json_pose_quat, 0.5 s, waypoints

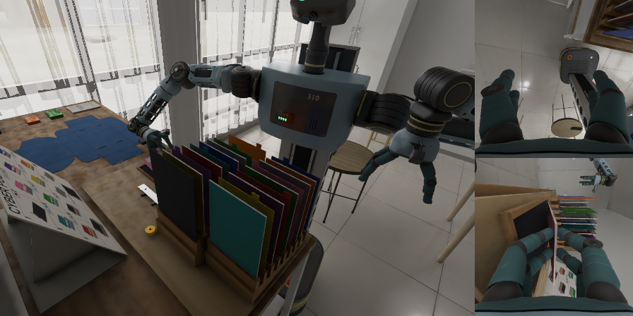R 287 -444 59, 21 97 -9, 1 9 100, 1, tips 19 -7 130, 19 11 132, -19 10 132, -19 -8 131. L 273 298 234, 0 0 -100, 0 -100 0, 112, tips 19 66 131, 19 -66 131, -19 -66 131, -19 66 131. Base. Camera 854 209 576, -72 -42 -55, -53 85 5
{"right": {"position": [0.287, -0.444, 0.059], "rotation": [0.074, 0.075, 0.735, 0.670], "gripper": 0.001, "thumb": [0.019, -0.007, 0.130], "index": [0.019, 0.011, 0.132], "middle": [-0.019, 0.010, 0.132], "ring": [-0.019, -0.008, 0.131]}, "left": {"position": [0.273, 0.298, 0.234], "rotation": [0.000, -1.000, 0.000, 0.001], "gripper": 0.112, "thumb": [0.019, 0.066, 0.131], "index": [0.019, -0.066, 0.131], "middle": [-0.019, -0.066, 0.131], "ring": [-0.019, 0.066, 0.131]}, "base": [0.000, 0.000, 0.000]}

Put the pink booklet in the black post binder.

{"right": {"position": [0.286, -0.442, 0.059], "rotation": [0.076, 0.074, 0.732, 0.673], "gripper": 0.006, "thumb": [0.019, -0.012, 0.131], "index": [0.019, 0.011, 0.131], "middle": [-0.019, 0.012, 0.131], "ring": [-0.019, -0.011, 0.131]}}
